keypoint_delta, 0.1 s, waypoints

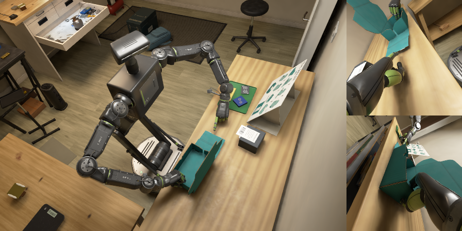R -83 1246 491, 55 83 -14, 62 -29 72, 2, tips 9 30 123, 24 46 124, 7 49 126, -10 44 55, -22 41 51. L 163 1278 908, -2 100 -6, 29 6 95, 0, tips 28 -83 87, 27 -143 97, 5 -40 64, -10 -38 58, -21 -38 54. Base. Camera 2138, -8 79 60, 99 11 0

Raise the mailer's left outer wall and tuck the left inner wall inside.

R497514493506500515500501508t509533485i493483490m496479486r500499502l500500500 L495507495499499500499499500t501500501i500500500m500501500r500500500l501500500 B500500500
